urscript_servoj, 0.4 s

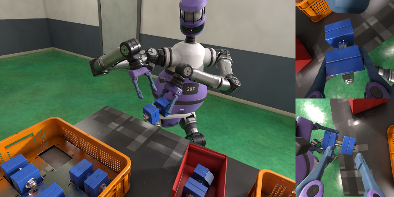R joints 58 77 -28 113 -75 98 18, 417 -366 258, 22 35 -91, 36 -90 -26, 62. L joints 75 -20 -70 76 -124 78 21, 412 -281 167, 21 -51 -83, -92 -38 0, 76. Torso joints 78. Camera 1124 -555 622, -85 23 -48, 23 97 6
servoj([1.0041, 1.3359, -0.4884, 1.9804, -1.3069, 1.7029, 0.3169]) # right
rq_move(97) # right
servoj([1.3025, -0.3458, -1.2272, 1.3213, -2.1556, 1.3613, 0.3677]) # left
rq_move(62) # left
set_torso([0.078])

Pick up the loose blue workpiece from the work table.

servoj([1.0044, 1.3360, -0.4884, 1.9815, -1.3073, 1.7030, 0.3177]) # right
servoj([1.3533, -0.3509, -1.1906, 1.3242, -2.1004, 1.4404, 0.3669]) # left
rq_move(88) # left
